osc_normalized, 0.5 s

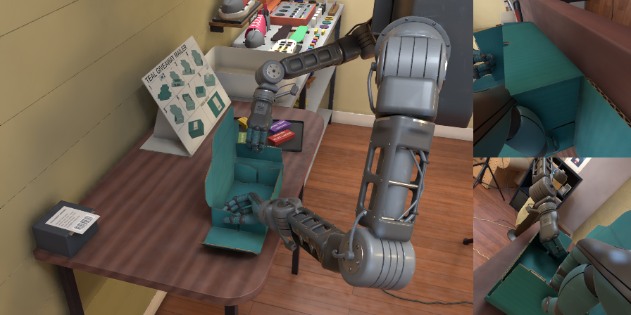R 403 -128 963, 6 12 -99, -5 99 12, 0, tips 15 35 123, 18 49 124, 4 50 124, -13 50 123. L 424 104 876, 88 15 -45, -14 99 5, 0, tips 11 -40 124, 19 -52 125, 4 -52 124, -13 -52 122. Base. Camera 71 1099 1741, 26 -80 -54, -95 -30 -2

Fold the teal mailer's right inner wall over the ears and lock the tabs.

[0.005, 0.066, 0.048, -0.060, -0.014, -0.011, 0.74, -0.018, -0.166, 0.041, -0.014, 0.138, 0.034, -0.003, 0.088, 0.013, -0.009, 0.104, 0.012, 0.000, 0.000, 0.000, 0.000, 0.000, 0.000, 1.00, 0.000, 0.000, 0.000, 0.000, 0.000, 0.000, 0.000, 0.000, 0.000, 0.000, 0.000, 0.000, 0.000, 0.000, 0.000]
